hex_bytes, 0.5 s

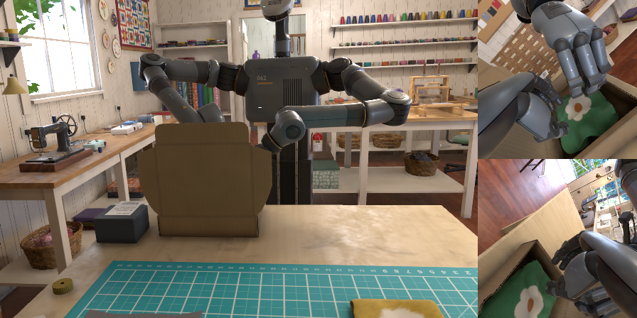R -13 338 1134, -8 91 -41, 99 5 -11, 30, tips 17 23 123, 26 70 125, 6 70 124, -15 70 121. L 0 337 1055, -22 98 -2, 95 21 -23, 30, tips 17 -24 124, 26 -70 125, 6 -70 125, -15 -70 121. Base. Camera 470, -1 24 97, 100 4 0

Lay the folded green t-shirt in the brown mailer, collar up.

8177757B77E77EC8988E880179E80080B85A7FF80085C8017F585F8008018017F98008008009007FF86280180B7A080080079D8027F7798802800800800
